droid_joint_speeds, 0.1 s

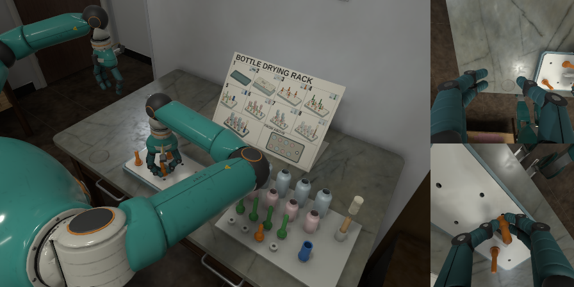R joints 101 39 -68 106 85 -92 -51, 431 -3 828, -3 3 -100, -76 65 5, 9, tips 0 -13 144, 12 11 147, -12 15 147. L joints 98 79 -52 97 -84 104 -47, 521 314 963, 0 1 -100, 0 -100 -1, 49, tips 0 33 145, 12 -33 146, -12 -33 147. Torso joints 391. Base. Camera -6 -512 1508, 61 44 -66, 60 -80 1

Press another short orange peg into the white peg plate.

[-0.05, -0.01, -0.04, 0.04, -0.06, 0.04, 0.03, 1.00, 0.000, 0.000, 0.000, 0.000, 0.000, 0.000, 0.000, 0.000, 0.000, 0.00, 0.00, 0.00, 0.00, 0.00, 0.00, 0.00, 0.61, 0.000, 0.000, 0.000, 0.000, 0.000, 0.000, 0.000, 0.000, 0.000, 0.000, 0.000, 0.000, 0.00]
